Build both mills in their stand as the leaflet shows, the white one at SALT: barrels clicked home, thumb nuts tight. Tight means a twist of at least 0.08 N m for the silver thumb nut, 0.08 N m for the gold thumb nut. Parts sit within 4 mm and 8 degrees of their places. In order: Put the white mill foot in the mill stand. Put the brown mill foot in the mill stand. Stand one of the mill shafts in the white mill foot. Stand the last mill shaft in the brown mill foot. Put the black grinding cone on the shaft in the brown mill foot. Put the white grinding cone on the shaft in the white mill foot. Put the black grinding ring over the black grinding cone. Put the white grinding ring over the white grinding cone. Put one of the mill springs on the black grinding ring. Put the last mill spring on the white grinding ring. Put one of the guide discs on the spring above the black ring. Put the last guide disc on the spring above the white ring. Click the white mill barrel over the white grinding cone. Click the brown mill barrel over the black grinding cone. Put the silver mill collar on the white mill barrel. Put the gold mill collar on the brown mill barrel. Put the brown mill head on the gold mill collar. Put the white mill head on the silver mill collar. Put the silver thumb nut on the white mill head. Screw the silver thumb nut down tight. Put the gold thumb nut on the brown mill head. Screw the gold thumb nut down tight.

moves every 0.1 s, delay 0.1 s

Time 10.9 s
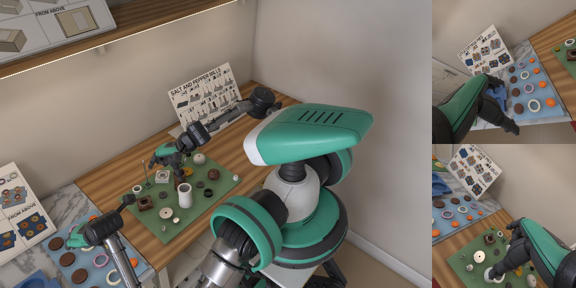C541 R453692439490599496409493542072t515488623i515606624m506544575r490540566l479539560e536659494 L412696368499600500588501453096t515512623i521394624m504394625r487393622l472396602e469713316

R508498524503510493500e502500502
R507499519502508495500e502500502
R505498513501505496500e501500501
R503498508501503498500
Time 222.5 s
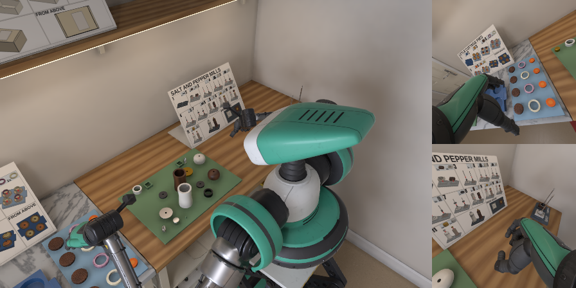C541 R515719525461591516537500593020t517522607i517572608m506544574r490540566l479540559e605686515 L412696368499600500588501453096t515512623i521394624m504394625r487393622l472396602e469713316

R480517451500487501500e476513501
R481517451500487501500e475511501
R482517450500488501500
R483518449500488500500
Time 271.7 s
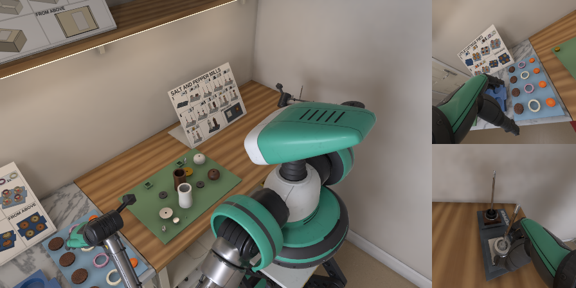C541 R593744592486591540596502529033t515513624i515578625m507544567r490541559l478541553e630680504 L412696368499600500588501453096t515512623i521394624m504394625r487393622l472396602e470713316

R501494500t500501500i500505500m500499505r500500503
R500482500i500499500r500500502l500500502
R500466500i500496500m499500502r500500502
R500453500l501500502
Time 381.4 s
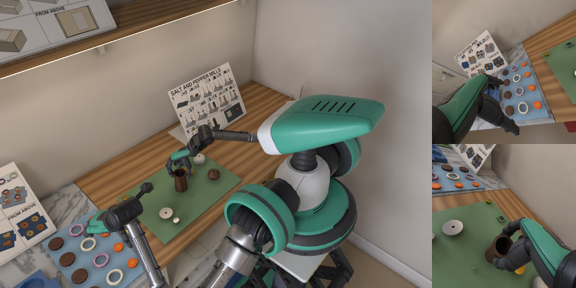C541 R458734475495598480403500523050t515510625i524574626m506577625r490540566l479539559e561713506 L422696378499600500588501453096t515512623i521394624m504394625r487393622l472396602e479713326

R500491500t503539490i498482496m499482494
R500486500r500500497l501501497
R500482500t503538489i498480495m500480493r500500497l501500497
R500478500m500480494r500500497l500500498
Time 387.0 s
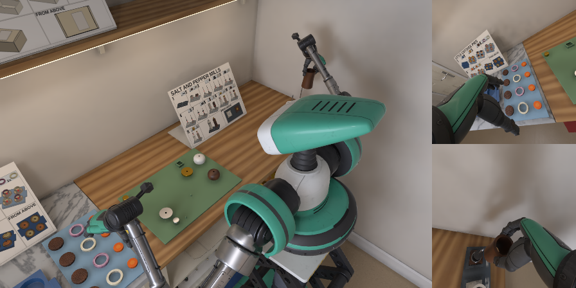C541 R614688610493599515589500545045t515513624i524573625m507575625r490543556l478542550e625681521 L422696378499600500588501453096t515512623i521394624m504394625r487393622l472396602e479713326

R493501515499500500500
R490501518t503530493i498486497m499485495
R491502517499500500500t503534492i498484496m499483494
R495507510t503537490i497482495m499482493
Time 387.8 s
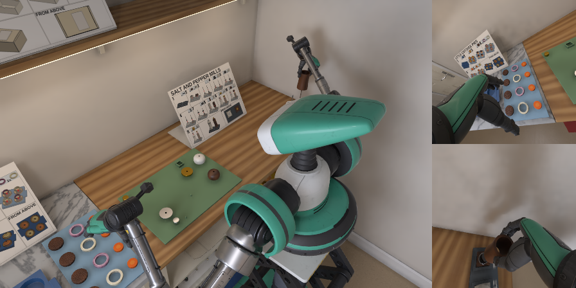C541 R611696617492599514589501545045t515513624i523573625m506574625r490543556l478542550e616681524 L422696378499600500588501453096t515512623i521394624m504394625r487393622l472396602e479713326

R499533501t502528494i498487497m500486496e511510496
R500529500t502530493i499486496m500485495
R500523499t502534492i499484496m500484495
R500513500500500500500t503538490i498482496m500482494
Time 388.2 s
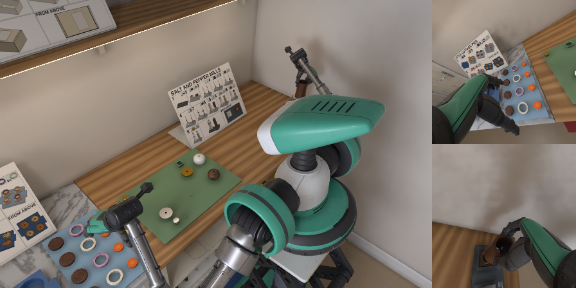C541 R610710618492599514589501545045t515513624i523573625m506574625r490543556l478542550e620686523 L422696378499600500588501453096t515512623i521394624m504394625r487393622l472396602e479713326

R500504500t502530493i498486497m500485495
Rt501528494i498487497m500486496
hold
hold
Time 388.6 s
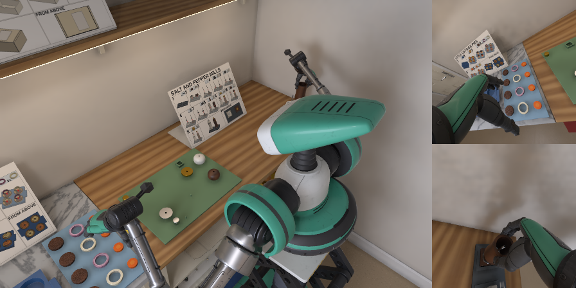C541 R610712618493599514589501545045t515513624i523573626m506574625r490543556l478542550e621687522 L422696378499600500588501453096t515512623i521394624m504394625r487393622l472396602e479713326

R501501498
R501504496501500499500
R501507497
R501509499t502530493i499485496m500485495
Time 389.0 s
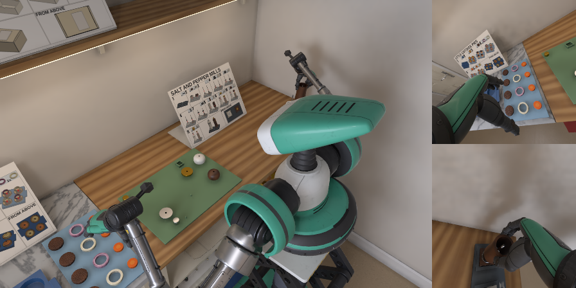C541 R610713617493599515589499545045t515513624i523573626m506574625r490543556l478542550e622688522 L422696378499600500588501453096t515512623i521394624m504394625r487393622l472396602e479713326

R501513500t502534492i498484496m500483494
R500518500t502537490i498482495m500482493
R500520500t503539489i498481495m500481493
R500519500
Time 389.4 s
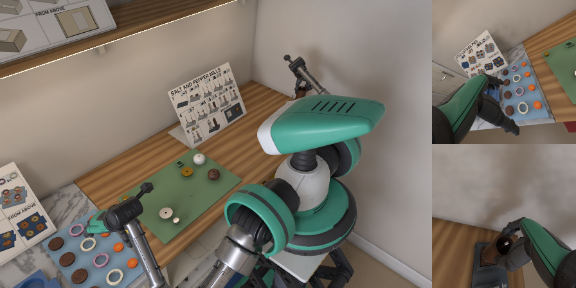C541 R610719617493599514589499545045t515513624i524573625m506574625r490543556l478542550e624689521 L422696378499600500588501453096t515512623i521394624m504394625r487393622l472396602e479713326

R500515500
R499510500t502532493i498485497m499485495
R500507500t502528494i498487497m499486496
R500506500
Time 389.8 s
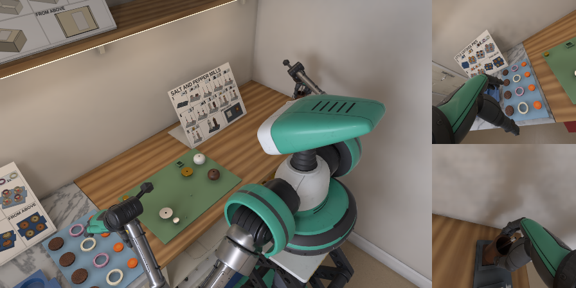C541 R610725617493599514589499545045t515513624i524573626m507574625r490543556l478542550e624691520 L422696378499600500588501453096t515512623i521394624m504394625r487393622l472396602e479713326

R500505500
R500504500
R500506500t502530493i498486496m500485495
R500507500t502534492i498484496m500483494
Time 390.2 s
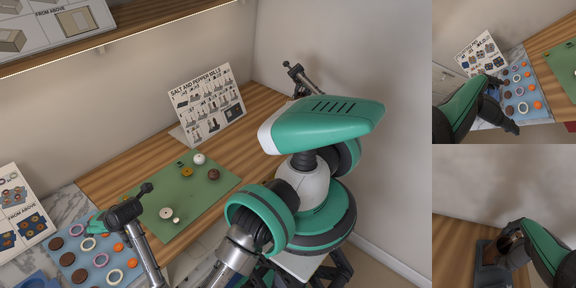C541 R610727617493599515589499545045t515513624i524573625m507575625r490543556l478542550e624692520 L422696378499600500588501453096t515512623i521394624m504394625r487393622l472396602e479713326

Rt503537490i497482495m499482493
Rt503539489i497481495m499481493
R499504501
R499501500
R499500500
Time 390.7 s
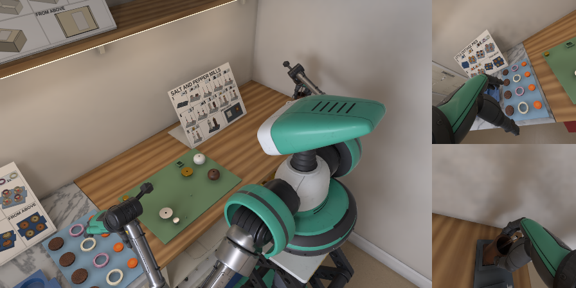C541 R610727617493599515589500545045t515514624i523573625m507574625r490543556l478542550e624692520 L422696378499600500588501453096t515512623i521394624m504394625r487393622l472396602e479713326

R500499500
hold
R500499500t503536491i498483496m499483494
Rt502528494i498487497m500486496
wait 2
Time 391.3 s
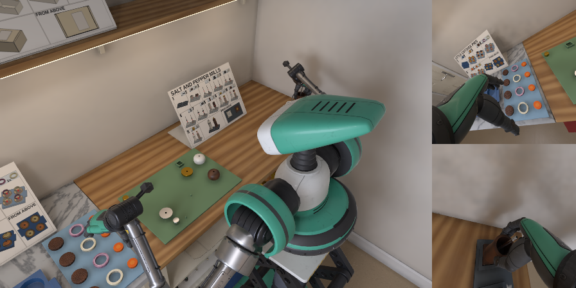C541 R610727617493599514589500545045t515513624i523573625m507575625r490543556l478542550e624692520 L422696378499600500588501453096t515512623i521394624m504394625r487393622l472396602e479713326

R500498500
R499496500t502530493i499486497m500485495
R500495500t503534492i499484496m499483494
R500495500t503537490i498482496m499481494
R500496499t503539489i497481495m499481493
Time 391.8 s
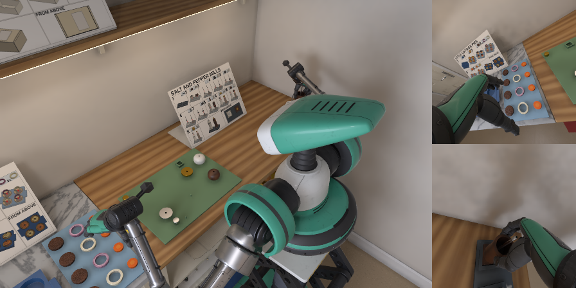C541 R610726617493599514589499545045t515514624i524573625m506575625r490543556l478542550e624691520 L422696379499600500588501453096t515512623i521394624m504394625r487393622l472396602e479713326

R500497499
Ri498481495
hold
hold
hold
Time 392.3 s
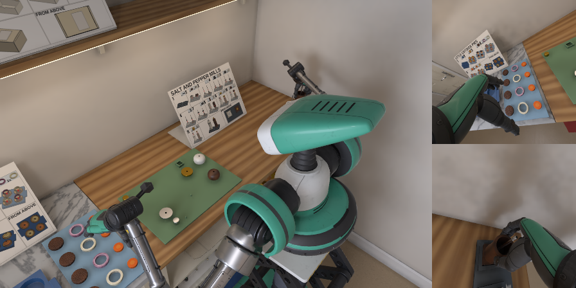C541 R610725617493599514589499545045t515514624i524573625m506574625r490543556l478542550e624691520 L422696378499600500588501453096t515512623i521394624m504394625r487393622l472396602e479713326

R500501500
R500503500
R500504499
R500503499
hold
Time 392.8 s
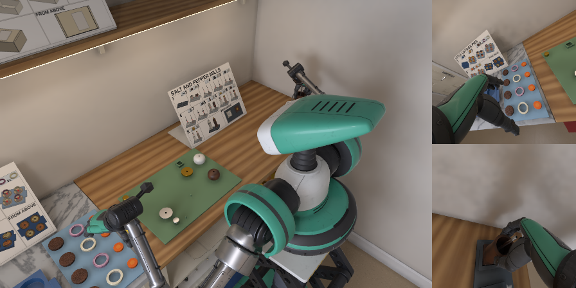C541 R610727617493599514589499545045t515514624i524573625m506575625r490543556l478542550e624692520 L422696378499600500588501453096t515512623i521394624m504394625r487393622l472396602e479713326

Rt502531493i498485497m500484495
Rt502528494i498487497m500486496
hold
Rt501521497i499490498m500489497
Rt500507499i500496499m500496499
Rt500499500i500501500m500501500
Rt500499500m500501500
Rt500499500i500502500m500501500
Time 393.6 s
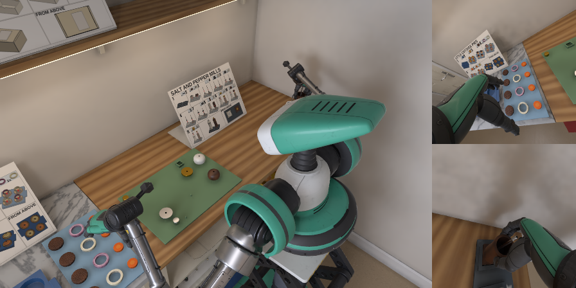C541 R610727617493599515589499545048t515512624i524574625m506576625r490543556l478542550e624692520 L422696378499600500588501453096t515512623i521394624m504394625r487393622l472396602e479713326

Rt500498500i500502500m500502500
Rt500496500i500507500m500505500r500499501l500499501
R500500500t500493500i500511500m500512500r500499502l501497503
Rt500491500i500514500m500514500r500498506l500499504
Rm500509500r500499504l501498504
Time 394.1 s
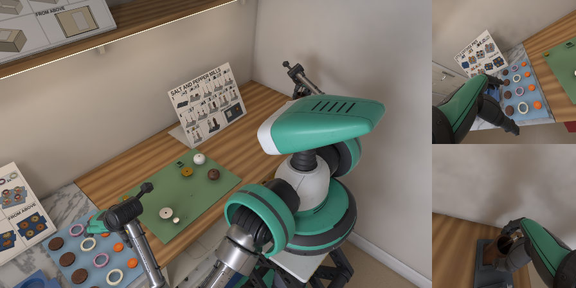C541 R610727617493599514589499545064t515506624i524584626m506586626r490542557l478540552e624692520 L422696378499600500588501453096t515512623i521394624m504394625r487393622l472396602e479713326

Rt500497500r500499507l501499505
Rr500499505
R500498500r500499503l500501503
R500487500r500500502l500500502
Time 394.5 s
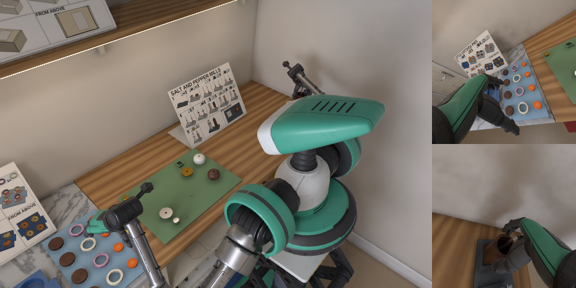C541 R610727617493599514589499545075t515501624i524592626m506592626r490541564l479539558e624692520 L422696378499600500588501453096t515512623i521394624m504394625r487393622l472396602e479713326

R500474500r500500501
R497459498500499500500
R492451494500497500500
R483451486500493500500
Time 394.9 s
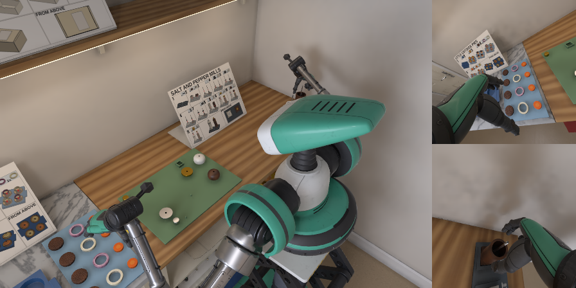C541 R610717617493599514589499545075t515501624i524592626m506592626r490540566l479539559e623689521 L422696378499600500588501453096t515512623i521394624m504394625r487393622l472396602e479713326

R474459478499489500500e509488498
R465474471499485500500
R460488466499482500500
R457500463498481499500
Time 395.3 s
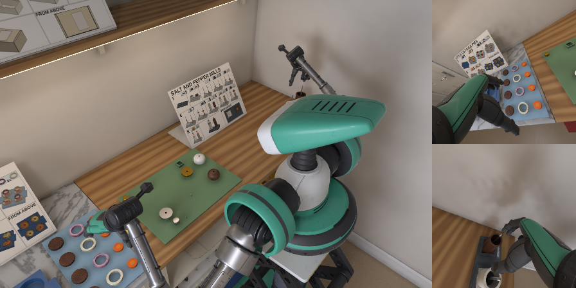C541 R597700606491599513580499561075t515501624i524592626m506592626r490540566l479539560e626685520 L422696378499600500588501453096t515512623i521394624m504394625r487393622l472396602e479713326

R456506463498481500500
R456510464498481500500
R456510464498481500500
R455510463498480500500
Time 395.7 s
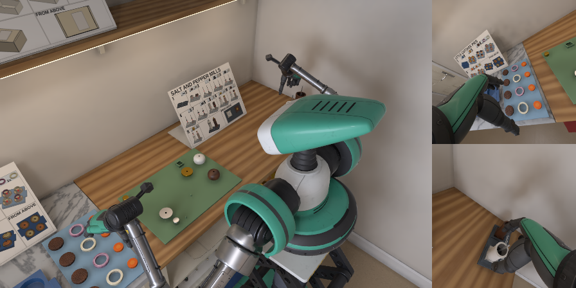C541 R579702591490599509560499580075t515501624i524592626m506592626r490540566l479539560e633684517 L422696378499600500588501453096t515512623i521394624m504394625r487393622l472396602e479713326

R455510463498480500500
R455511463498481500500
R455510463499481500500e492508503
R456510463499481499500e490509504
